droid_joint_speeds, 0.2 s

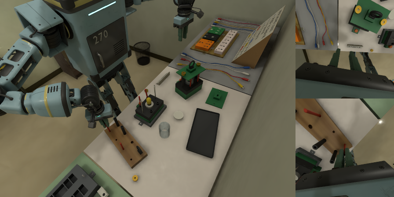R joints 67 72 -87 126 66 -75 96, 306 -330 93, 1 0 -100, -63 -77 0, 6. L joints 89 57 -74 118 90 -100 50, 386 269 282, 1 0 -100, -17 -99 0, 29. Torso joints 517. Base. Camera 766 -492 731, -45 48 -75, 80 60 -10

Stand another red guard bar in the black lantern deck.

[0.24, 0.05, 0.23, 0.17, 0.34, -0.35, 0.00, 0.96, 0.00, 0.00, 0.00, -0.01, 0.00, 0.00, -0.01, 0.74, 0.000, 0.000, 0.000, 0.00]
